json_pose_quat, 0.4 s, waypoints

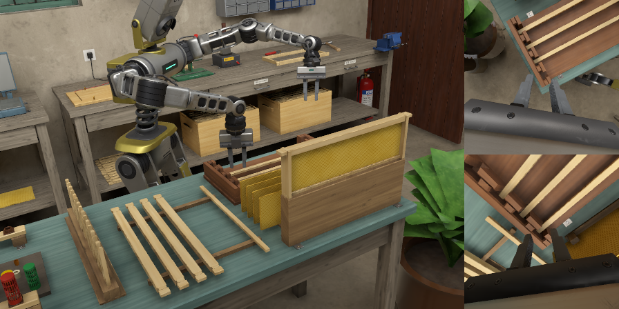R 442 -193 126, 0 0 -100, 94 35 0, 32. L 602 222 240, 6 -29 -96, -98 -17 0, 30. Base. Camera 965 -1463 801, -36 83 -42, 93 37 -6
{"right": {"position": [0.442, -0.193, 0.126], "rotation": [0.001, -0.572, -0.820, -0.001], "gripper": 0.032}, "left": {"position": [0.602, 0.222, 0.240], "rotation": [0.095, 0.758, -0.635, 0.116], "gripper": 0.030}, "base": [0.000, 0.000, 0.000]}

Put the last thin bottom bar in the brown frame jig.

{"right": {"position": [0.425, -0.298, 0.142], "rotation": [0.000, -0.360, -0.933, -0.001]}}
